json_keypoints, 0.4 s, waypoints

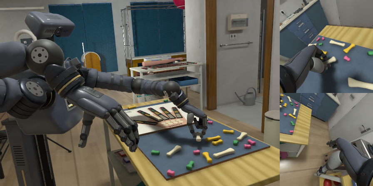R 398 -434 250, 0 0 -100, 100 0 0, 96, tips 15 -12 123, 21 106 124, 4 106 125, -13 107 122, -28 104 102. L 644 22 59, -2 -20 -98, -100 8 0, 2, tips 15 -35 124, 15 -62 125, 7 -43 71, -10 -40 63, -21 -39 58. Base. Camera 542 -878 463, -14 96 -23, 99 12 -8
{"right": {"points": [398.2, -434.2, 369.6, 340.1, -434.0, 249.7, 456.1, -434.1, 249.6], "thumb": [14.9, -12.0, 123.1], "index": [21.1, 105.7, 124.2], "middle": [3.9, 106.3, 125.3], "ring": [-12.5, 106.7, 121.6], "little": [-28.2, 104.4, 102.2]}, "left": {"points": [646.0, 45.4, 176.5, 633.0, 22.6, 58.8, 655.3, 20.8, 58.9], "thumb": [15.2, -35.4, 124.0], "index": [15.4, -62.3, 124.8], "middle": [6.8, -43.3, 71.5], "ring": [-9.9, -40.2, 63.4], "little": [-21.1, -38.8, 57.6]}, "base": [0.0, 0.0, 0.000]}

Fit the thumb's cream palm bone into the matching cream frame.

{"right": {"points": [398.0, -433.6, 370.0, 340.0, -433.5, 250.0, 456.0, -433.6, 250.0]}, "left": {"points": [592.0, 113.0, 195.6, 569.6, 100.5, 78.0, 585.7, 88.6, 77.9], "thumb": [16.4, -44.5, 120.6], "index": [17.1, -52.4, 122.2], "middle": [6.8, -43.4, 66.9], "ring": [-9.8, -40.1, 58.8], "little": [-20.1, -39.8, 54.6]}}
